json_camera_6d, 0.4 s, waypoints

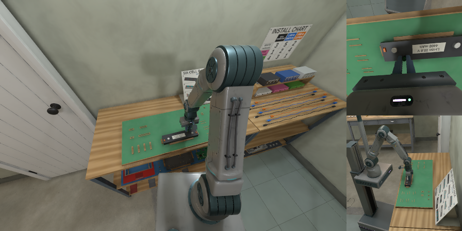R 99 94 783, 0 66 75, -96 21 -18, 11. Base. Camera 719, 0 -66 -75
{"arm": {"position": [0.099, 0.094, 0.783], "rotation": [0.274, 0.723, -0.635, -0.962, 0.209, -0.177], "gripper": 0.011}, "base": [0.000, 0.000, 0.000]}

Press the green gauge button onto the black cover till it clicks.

{"arm": {"position": [0.099, 0.098, 0.788], "rotation": [0.274, 0.721, -0.636, -0.962, 0.206, -0.181], "gripper": 0.000}, "base": [0.000, 0.000, 0.001]}
